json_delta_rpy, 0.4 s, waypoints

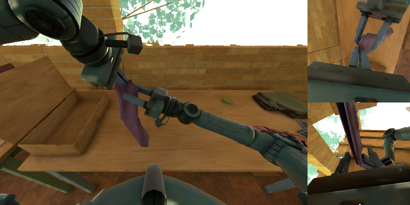R 410 80 393, 25 93 25, -96 27 -1, 49. L 407 98 433, 55 -15 -82, -79 21 -57, 5. Base. Head 0 40. Camera 114 0 592, 77 0 -64, 0 -100 0

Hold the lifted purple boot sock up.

{"right": {"position": {"x": 0.0, "y": -0.1, "z": 0.0}}, "left": {"position": {"x": -7.9, "y": -23.8, "z": -1.2}, "rotation": {"roll": 0.0, "pitch": 0.0, "yaw": -0.1}, "grip": 0.04}, "base": {"forward": -0.1, "left": 0.1, "turn_left": 0.0}}
